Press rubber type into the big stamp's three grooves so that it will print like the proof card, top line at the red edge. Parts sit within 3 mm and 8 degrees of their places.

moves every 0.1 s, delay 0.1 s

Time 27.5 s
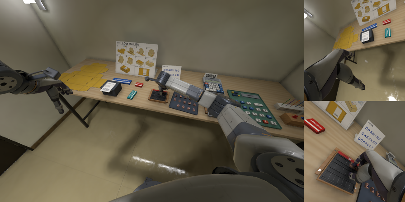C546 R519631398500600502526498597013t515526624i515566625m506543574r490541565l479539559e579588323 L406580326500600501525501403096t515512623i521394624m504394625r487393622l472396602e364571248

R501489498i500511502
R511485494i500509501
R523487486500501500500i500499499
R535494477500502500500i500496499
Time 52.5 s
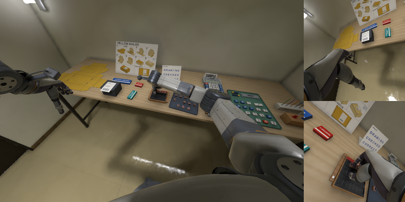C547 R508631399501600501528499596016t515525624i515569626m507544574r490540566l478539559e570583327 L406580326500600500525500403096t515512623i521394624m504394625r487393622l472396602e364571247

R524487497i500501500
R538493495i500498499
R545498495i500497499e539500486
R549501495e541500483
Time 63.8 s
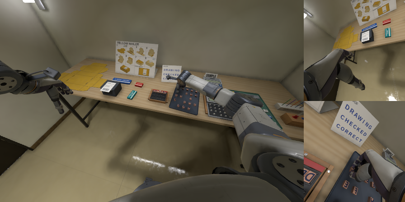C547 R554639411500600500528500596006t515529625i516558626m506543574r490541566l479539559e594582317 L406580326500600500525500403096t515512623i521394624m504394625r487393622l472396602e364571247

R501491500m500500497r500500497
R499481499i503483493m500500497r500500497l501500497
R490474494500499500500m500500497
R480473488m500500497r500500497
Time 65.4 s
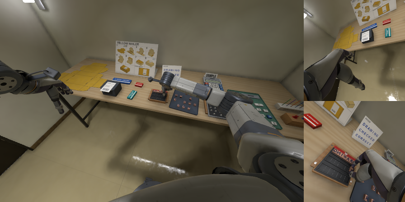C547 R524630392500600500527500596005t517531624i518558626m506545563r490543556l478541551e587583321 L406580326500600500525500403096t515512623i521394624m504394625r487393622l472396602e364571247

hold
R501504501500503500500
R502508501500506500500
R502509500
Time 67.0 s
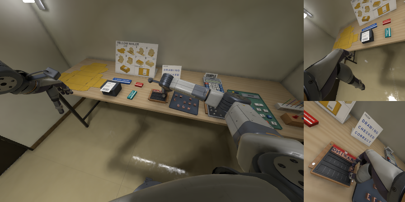C547 R525631392500600500532500595016t516524624i516567626m507543569r490540561l479539555e586584321 L406580326500600500525500403096t515512623i521394624m504394625r487393622l472396602e364571247

R498490490t499502500i498502500m500500505r500500503
R496494482i499499500m500500502r500500502l500500502
R496500484m500501502r500500502
R498505492t500501500r500500502l500500502
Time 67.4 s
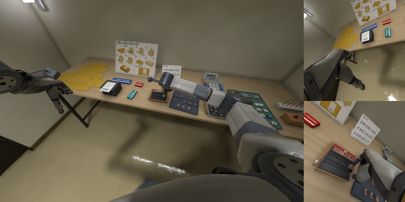C547 R524629387500600500532500595014t515526624i515568626m507543573r490540563l478539557e588584320 L406580326500600500525500403096t515512623i521394624m504394625r487393622l472396602e364571247

R499513498r500500502
R500519500r500500502l501500502
R499516499499500500500r500500502
R499515498
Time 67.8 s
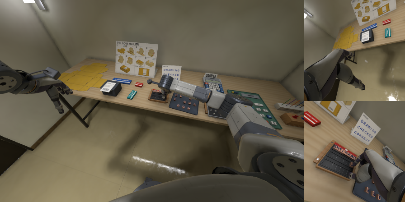C546 R524631388500600502532498595013t515527624i515566625m507544574r490540565l479539559e588585321 L406580326500600501525501403096t515512623i521394624m504394625r487393622l472396602e364571248

hold
hold
Ri500502501
hold
hold
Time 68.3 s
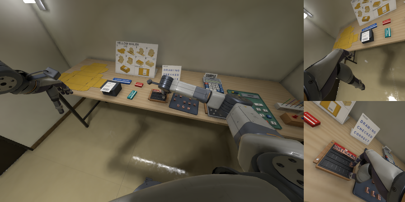C546 R524631388500600503532497595013t515527624i515566625m507544574r490540566l479539560e588585321 L406580326500600501525501403096t515512623i521394624m504394625r487393622l472396602e364571248

R499501499t500496500i500508501
R501488499i501509501
R512484501i501508501
R525487501i500501500
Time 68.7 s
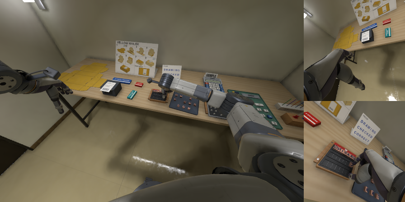C547 R525627386500600500532500595021t515523624i516574626m507544574r490540566l479539560e590582319 L406580326500600500525500403096t515512623i521394624m504394625r487393622l472396602e364571246

R540494501i499497500
R548498502
R553500503
R552502503
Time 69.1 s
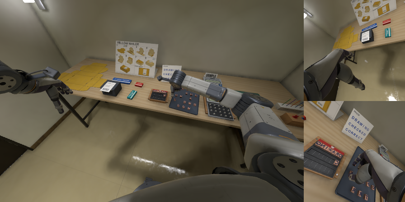C547 R544626387500600500532500595020t515523624i515571626m507544574r490540566l479539560e603579312 L406580326500600500525500403096t515512623i521394624m504394625r487393622l472396602e364571247

R552506502
R552510502
R549514502
R545515503
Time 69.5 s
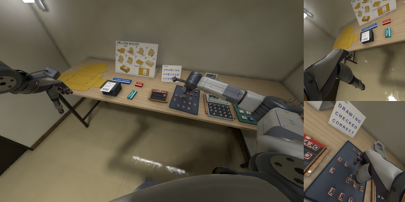C547 R568631388500600500532500595020t515523624i515571626m507544574r490540566l479539560e614575303 L406580326500600500525500403096t515512623i521394624m504394625r487393622l472396602e364571247

R532513502
R520510501
R509506500
R503502500
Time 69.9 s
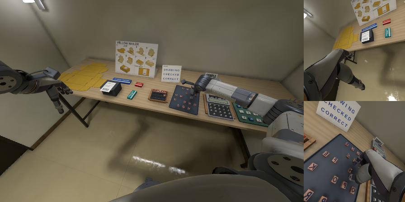C547 R575634389500600500532500595020t515523624i515571626m507544574r490540566l479539560e618574299 L406580326500600500525500403096t515512623i521394624m504394625r487393622l472396602e364571247

hold
hold
R499500500500499500500
hold
R500500500
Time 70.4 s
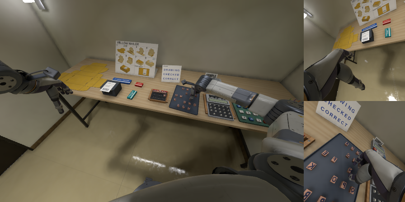C547 R575634389500600500531500595020t515523624i515571626m507544574r490540566l479539560e618574299 L406580326500600500525500403096t515512623i521394624m504394625r487393622l472396602e364571247

hold
R500501500500501500500t500505500i500493500
R500507499500506500500
R500513498500511500500t500505500i500492499
R499513499500509500500t500505500i501492500
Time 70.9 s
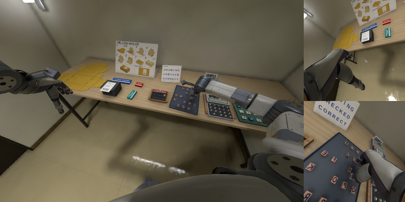C547 R575637388500600500539500592012t515527624i515565626m507544574r490540566l479539560e617575300 L406580326500600500525500403096t515512623i521394624m504394625r487393622l472396602e364571247

R499509500t500504500
Rt500504500i501494500
Rt500501500i500497499
R500501500t500507498i501491497m500500499r500500499l500501499
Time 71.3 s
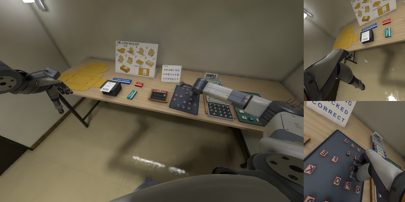C547 R575639388500600500541500591007t515530625i516560626m507544574r490540566l479539560e616576300 L406580326500600500525500403096t515512623i521394624m504394625r487393622l472396602e364571247

Rt501513496i502485495m500500497r500500497l500500497
Rt501517494i503482493l501500497
R500499499m500500497r500500497l501500497
R500491499t501517494i503482493m500500497r500500497l501501497
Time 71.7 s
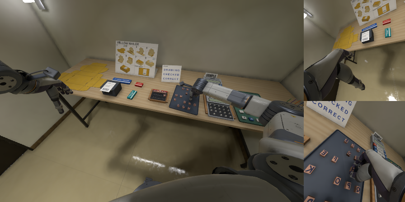C547 R575639388500600500541500591005t515531624i516558625m507544571r490540563l479539557e616576300 L406580326500600500525500403096t515512623i521394624m504394625r487393622l472396602e364571247

R498481500t502517495m500500497
R487473502500499500500m500500497r500500497l500500498
R473473503500498500500m500500497r500500497l500500498
R458479504500496500500
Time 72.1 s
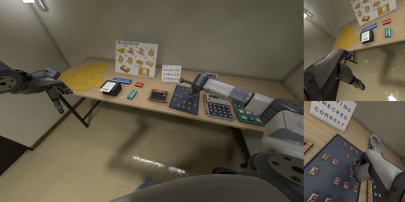C547 R570630389500600500540500592005t515531624i516558625m507544567r490540560l479540554e614575303 L406580326500600500525500403096t515512623i521394624m504394625r487393622l472396602e364571247

R449487505500495500500m500500497r500501497l500501498
R445494505500495500500
R445498505500495500500m500500497
R445501505500495500500
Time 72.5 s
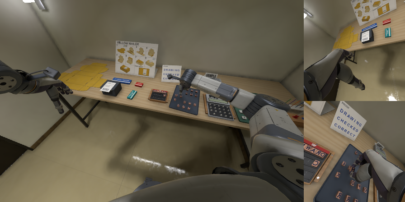C547 R548626391500600500533500594005t515531624i516558625m507544564r490541557l479540552e603578312 L406580326500600500525500403096t515512623i521394624m504394625r487393622l472396602e364571247

R445501505500495500500m500501498r499501499l500501499
R448504504500496500500
R454507504500496500500
R465509503500497500500r500502499
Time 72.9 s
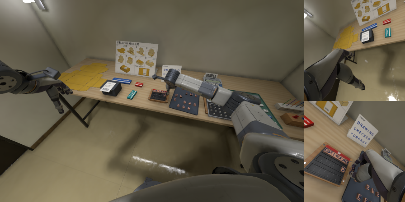C547 R524628393500600500527500596005t515531624i516558625m507545563r490542556l478541551e588582321 L406580326500600500525500403096t515512623i521394624m504394625r487393622l472396602e364571247

R478509502500498500500
R490506501
hold
hold
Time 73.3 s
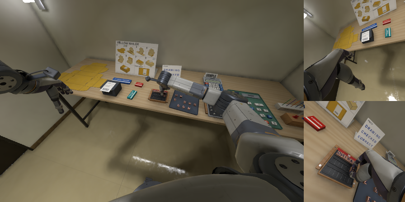C547 R520630393500600500526500597006t515531624i516558625m507545563r490543556l478541551e583583322 L406580326500600500525500403096t515512623i521394624m504394625r487393622l472396602e364571247

hold
hold
R501503500500498500500
R502507501500497500500
R502508501
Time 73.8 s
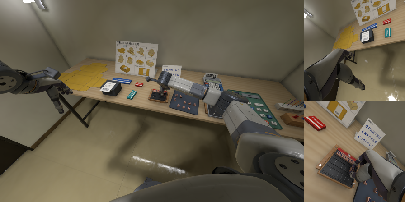C547 R521631394500600500524500597006t515531624i516558625m507545563r490543556l478541551e584583322 L406580326500600500525500403096t515512623i521394624m504394625r487393622l472396602e364571247

R501506501500499500500
R500503500
hold
hold
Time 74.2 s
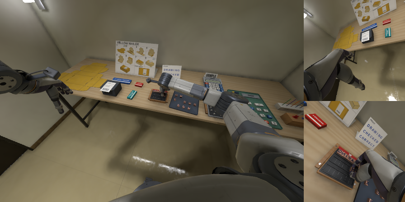C547 R521633394500600500523500597006t515531624i516558625m507545563r490543556l478541551e584584322 L406580326500600500525500403096t515512623i521394624m504394625r487393622l472396602e364571247

R500501500t501509498i501491498
Rt500499500i500499500
Rt500498500i500502500
Rt500496500i500504500
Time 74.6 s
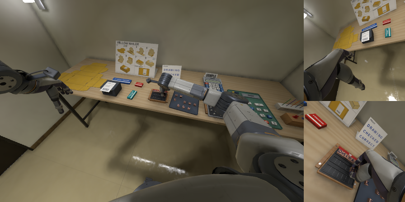C547 R521633394500600500523500597008t515529624i516559626m507545563r490543556l478541551e584584322 L406580326500600500525500403096t515512623i521394624m504394625r487393622l472396602e364571247

R500499500t500495500i499508499m500500502r500499502l500499501
R500496500m500497504r500496503l501497503
R500492500t500497500i499506500m500499505r500499505l500498505
R500489499t500501500i499506500m499499508r500499504
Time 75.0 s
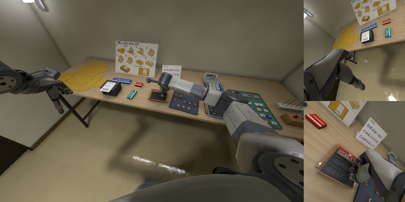C547 R521632394500600500523500597015t515524624i515566625m507543566r490540559l478539554e584583322 L406580326500600500525500403096t515512623i521394624m504394625r487393622l472396602e364571247

R500491489i500503500r500500507l500500503
R499494481i500499500r500499505l500501503e508503495
R499499484m500500502r500500504
R500504492m500500502l501500502
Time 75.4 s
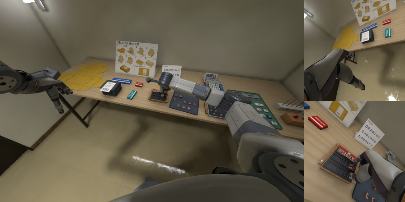C547 R520629388500600500523500597014t515526624i515568625m506543572r490540565l478540558e587584321 L406580326500600500525500403096t515512623i521394624m504394625r487393622l472396602e364571247

R500513498r500500501
R500519500
R500517499m500501501l500500501
Ri500502501
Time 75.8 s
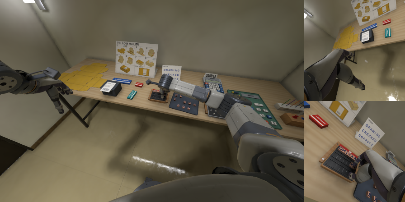C546 R520631389500600502523498597013t515526624i515566625m506543574r490540566l479539559e587585321 L406580326500600501525501403096t515512623i521394624m504394625r487393622l472396602e364571248

hold
Ri500502501
hold
Ri500503502
hold
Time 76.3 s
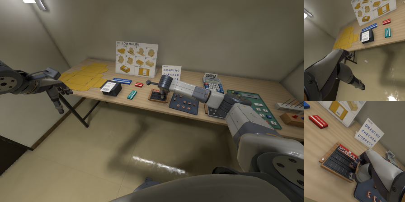C546 R521631389500600503523497597013t515526624i515565625m506544574r490540566l478539559e587585321 L406580326500600501525501403096t515512623i521394624m504394625r487393622l472396602e364571248

Ri500504502
R500513499t500496500i500509501
R500501499i500510501
R502489500i500511501
R512485506498502500500
R524488510499505500500i500499500
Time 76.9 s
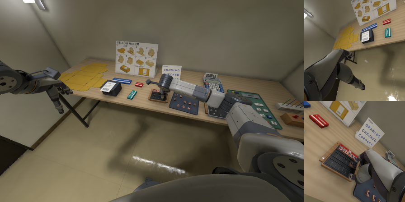C547 R521628388500600500523500597022t515523624i515575626m506544574r490540566l478539559e588582320 L406580326500600500525500403096t515512623i521394624m504394625r487393622l472396602e364571246

R538499513500507500500i500496499
R546508517500509500500i500495499
R547515518500509500500
R543516517500508500500
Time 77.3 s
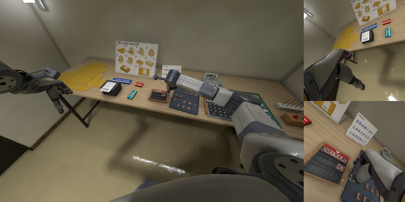C547 R540630395500600500535500594020t515522624i515572625m506544574r490540566l478539559e595581317 L406580326500600500525500403096t515512623i521394624m504394625r487393622l472396602e364571247

R532513513500506500500
R520510507500504500500
R508506503
hold
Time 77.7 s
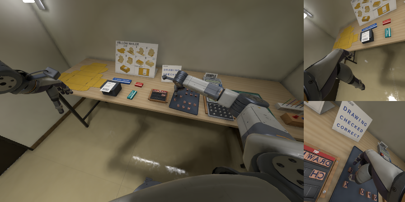C547 R549634398500600499541501591020t515522624i515571625m506544574r490540566l478539559e597581315 L406580326500600500525500403096t515512623i521394624m504394625r487393622l472396602e364571247

hold
R500500500
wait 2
R500507500t500505500i500496500
R500513499500499500500
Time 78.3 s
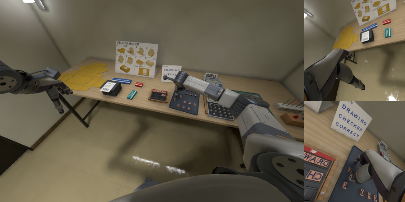C547 R550634399500600500541500591020t515522624i515571625m506544574r490540566l478539559e597582315 L406580326500600500525500403096t515512623i521394624m504394625r487393622l472396602e364571247

R500513499i500496500
R500509500t500504500i500496500
R500505500t500504500i500496500
Rt500504500i500496500
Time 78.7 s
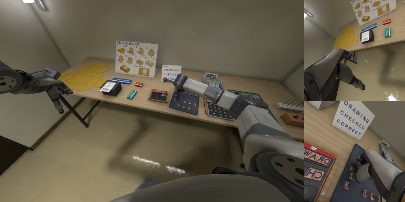C547 R550639398500600500540500592012t515528624i515566625m506544574r490540566l478539559e597583315 L406580326500600500525500403096t515512623i521394624m504394625r487393622l472396602e364571247

Rt500504500i500495500
Rt500504500i500495500
Rt500504500i500495500
R500499500t500503499i500496499
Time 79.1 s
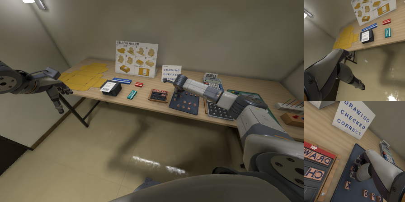C547 R550639398500600500540500592006t515532625i515563626m506544574r490540566l478539559e597583315 L406580326500600500525500403096t515512623i521394624m504394625r487393622l472396602e364571247

R500491500t501509497i502490497m500500498r500500498l501500499
R498481500t502515494i503485494m500500497r500500497l501500497
R486474498500498500500t502517494i503484494m500500497
R472473496500496500500t501517494i502484494m500500497r500500497
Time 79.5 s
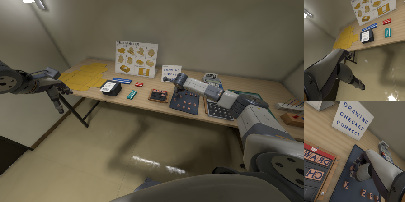C547 R549634398500600500540500592004t515533624i516560625m506544572r490540564l479539558e597581316 L406580326500600500525500403096t515512623i521394624m504394625r487393622l472396602e364571247

R457479495500494500500m500500497r500500497l500500498
R448487494500492500500m500500497l500500498e473504514
R446498494500492500500m500500497r500500497l500501498
R451505494500493500500
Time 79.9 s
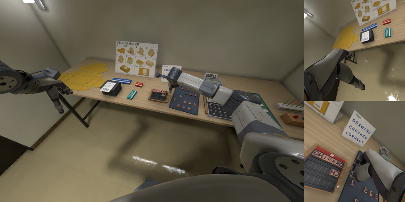C547 R530627396500600500531500595004t515533624i516560625m506544569r490540561l479540555e587582321 L406580326500600500525500403096t515512623i521394624m504394625r487393622l472396602e364571247

R465509496500495500500t502517495m500500497r500501497l500501498
R478509497500496501500
R490506499
Rm500500497r500501498l500501498
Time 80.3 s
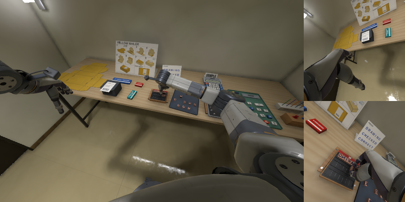C547 R517630395500600500524500597004t515533624i516560625m506544566r490541558l479541553e581583323 L406580326500600500525500403096t515512623i521394624m504394625r487393622l472396602e364571247

hold
hold
Rm500501499r499501499
hold
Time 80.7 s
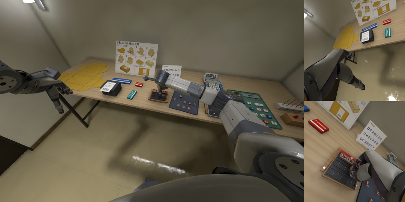C547 R517630395500600500524500597004t515534624i516560625m507545563r490542556l478542551e581584323 L406580326500600500525500403096t515512623i521394624m504394625r487393622l472396602e364571247

hold
R501504498
R501508497500499499500
R501508498
R501506500
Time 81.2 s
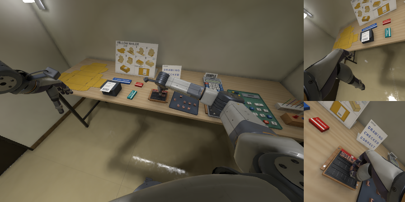C547 R517632394500600500523500597004t515534624i516560625m507545563r490542556l478542551e581584323 L406580326500600500525500403096t515512623i521394624m504394625r487393622l472396602e364571247

hold
hold
hold
R500501500t502513496i502488496r500501500
Rt501504499i501496499
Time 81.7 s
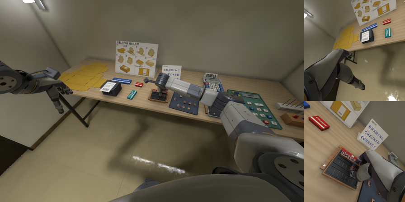C547 R517633394500600500523500597005t515533624i515561625m507545563r490542556l478542551e581585323 L406580326500600500525500403096t515512623i521394624m504394625r487393622l472396602e364571247

Rt500499500i500501500r500499500
Rt500497500i500503500r500499500
R500499500t500496500i500505500
R500497500
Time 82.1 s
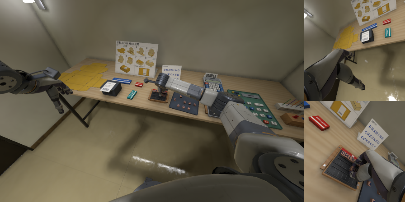C547 R517633394500600500523500597009t515530624i516564625m507545563r490542556l478542551e581585323 L406580326500600500525500403096t515512623i521394624m504394625r487393622l472396602e364571247

R500492500t500497500i500502500m500500501
R500488499i499501500
R499489491m500499503r500499502l500499502
R499494483t500499500m500499505r500499504l501498503
